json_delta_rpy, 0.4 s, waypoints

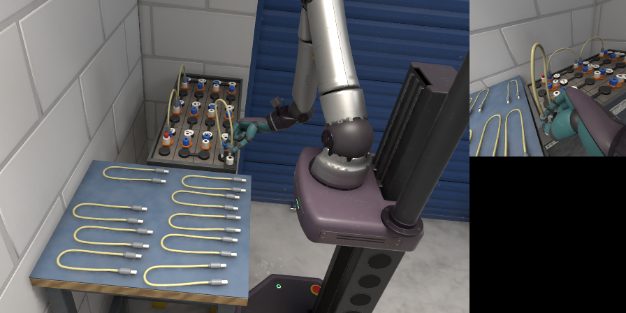R 325 -215 75, 50 55 -66, 74 -67 0, 3, tips 15 35 124, 16 59 125, 6 45 63, -10 43 56, -22 42 51. Base. Camera 331 764 792, -1 -79 -61, -99 -5 9

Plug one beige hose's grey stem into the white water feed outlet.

{"arm": {"position": {"x": -0.1, "y": 1.6, "z": -0.4}, "grip": 0.00, "thumb": {"thumb_x": 0.7, "thumb_y": 12.2, "thumb_z": -3.4}, "index": {"index_x": 1.9, "index_y": -12.8, "index_z": -4.8}, "middle": {"middle_x": 0.0, "middle_y": 0.0, "middle_z": -0.1}, "ring": {"ring_x": -0.1, "ring_y": 0.2, "ring_z": -0.4}, "little": {"little_x": 0.4, "little_y": 0.0, "little_z": 0.1}}}
